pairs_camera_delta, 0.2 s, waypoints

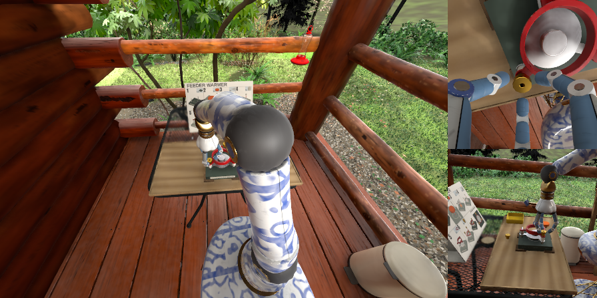R -67 44 685, -1 69 73, 73 50 -47, 39, tips 0 -27 146, 24 14 147, -24 14 146. Camera 1377, 0 -69 -73

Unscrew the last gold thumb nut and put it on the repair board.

position x=+0 y=+3 z=+3 rotation rx=+0.1 ry=+0.0 rz=+0.0 grip=-16 thumb thumb_x=+0 thumb_y=+10 thumb_z=+0 index index_x=-9 index_y=-5 index_z=+0 middle middle_x=+9 middle_y=-5 middle_z=+0
